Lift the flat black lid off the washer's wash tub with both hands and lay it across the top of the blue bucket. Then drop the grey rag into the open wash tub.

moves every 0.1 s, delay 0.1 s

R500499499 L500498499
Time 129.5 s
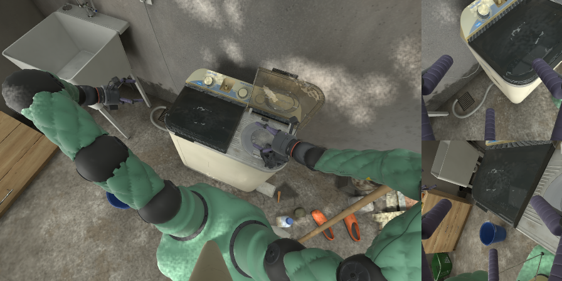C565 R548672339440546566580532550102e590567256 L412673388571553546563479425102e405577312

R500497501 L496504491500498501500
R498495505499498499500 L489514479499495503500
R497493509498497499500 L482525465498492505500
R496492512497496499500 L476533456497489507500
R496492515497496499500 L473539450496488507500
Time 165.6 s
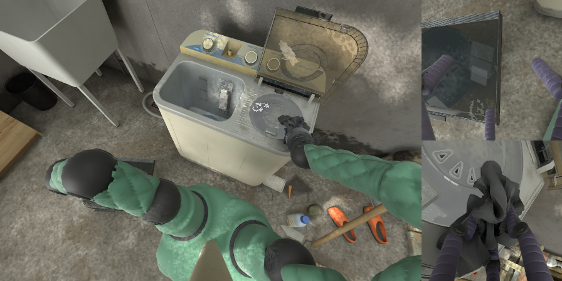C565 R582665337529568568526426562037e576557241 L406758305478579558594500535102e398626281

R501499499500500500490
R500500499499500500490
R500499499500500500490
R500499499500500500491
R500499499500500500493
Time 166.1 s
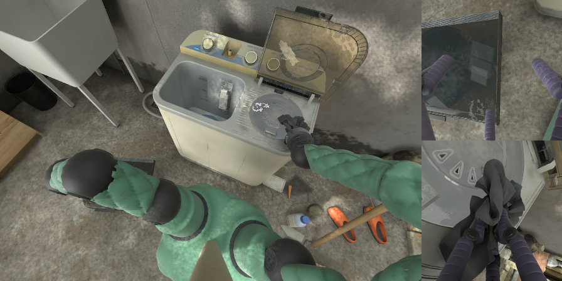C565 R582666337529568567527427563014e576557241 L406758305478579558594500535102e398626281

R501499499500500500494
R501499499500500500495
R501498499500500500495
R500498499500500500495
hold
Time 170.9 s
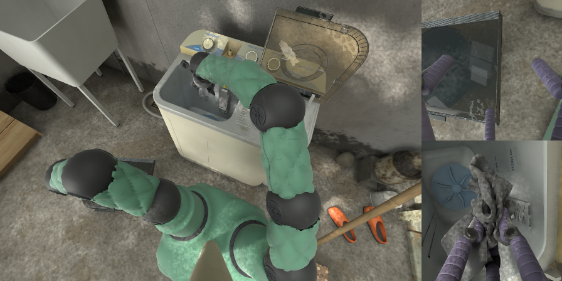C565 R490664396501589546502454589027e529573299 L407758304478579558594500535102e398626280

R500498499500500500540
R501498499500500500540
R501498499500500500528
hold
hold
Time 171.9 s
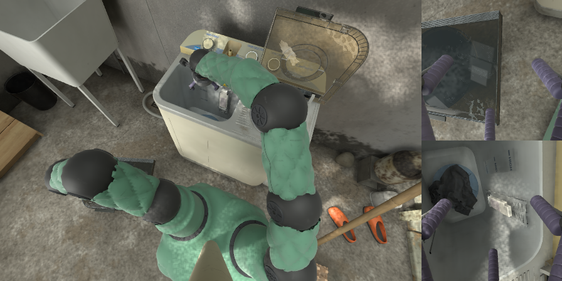C565 R490660395501589546502454589102e530572298 L407758304478579558594500535102e398626280

R500441490
R500446490
R500462493
R500478496
hold
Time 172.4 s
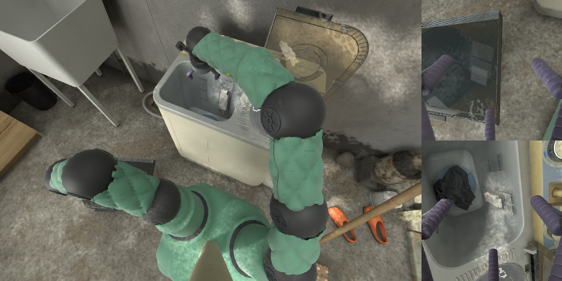C565 R490640392501589546502454589102e531564291 L407758304478579558594500535102e398626280

hold
hold
hold
hold
hold
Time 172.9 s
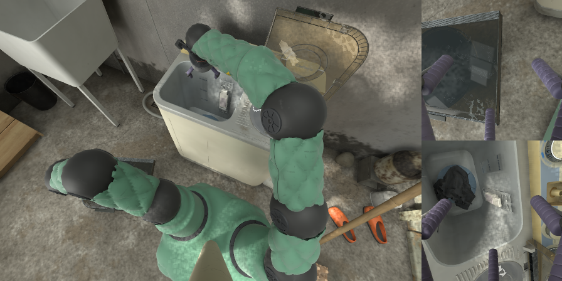C565 R490639392501589546502454589102e531564290 L407758304478579558594500535102e398626280

hold
hold
hold
hold
hold
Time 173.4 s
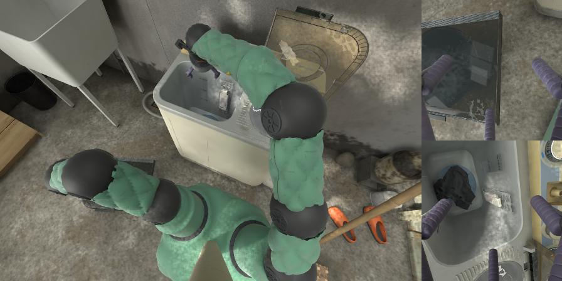C565 R490639392501589546502454589102e531564290 L407758304478579558594500535102e398626280

done
